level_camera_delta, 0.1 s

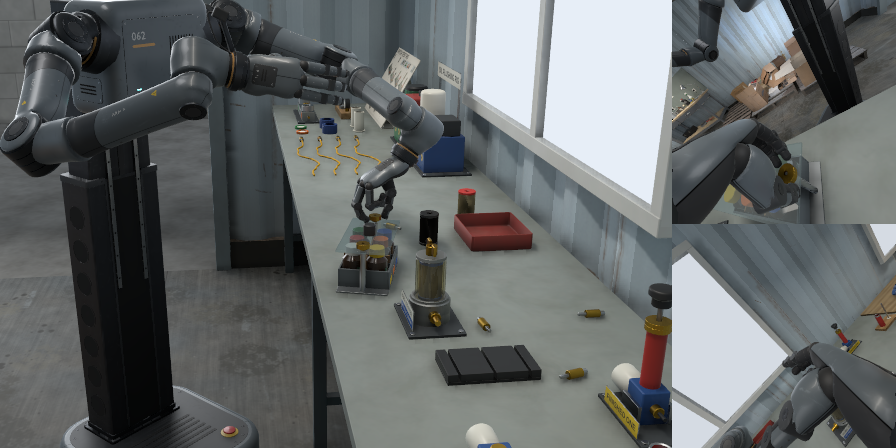R -39 219 1434, 55 22 81, 82 7 -57, 96, tips 17 -13 122, 29 106 123, 6 107 125, -18 107 121. L 86 577 1734, -1 100 0, 94 1 34, 33, tips 17 -22 124, 26 -71 124, 6 -72 125, -13 -41 67. Base. Camera 692, 0 33 94, 100 0 0

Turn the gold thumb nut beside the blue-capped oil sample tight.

R500500500 L500500500500500500499t500497500i500502501m500503500r500500499 B500500500
